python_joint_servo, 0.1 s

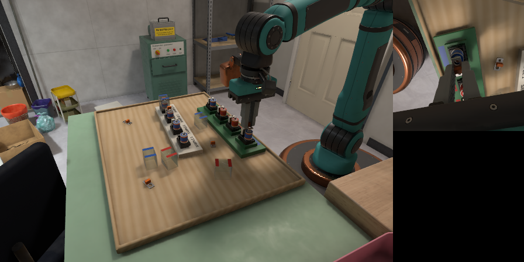R joints -27 3 99 0 77 100, 615 287 931, 0 0 -100, 96 29 0, 12. Camera 816 833 1263, -9 -84 -54, -99 11 0
arm.servo_j([-0.477, 0.052, 1.736, 0.002, 1.352, 1.750])
arm.gripper.move(0.012)

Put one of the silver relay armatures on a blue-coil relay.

arm.servo_j([-0.476, 0.054, 1.748, 0.002, 1.339, 1.749])
arm.gripper.move(0.008)
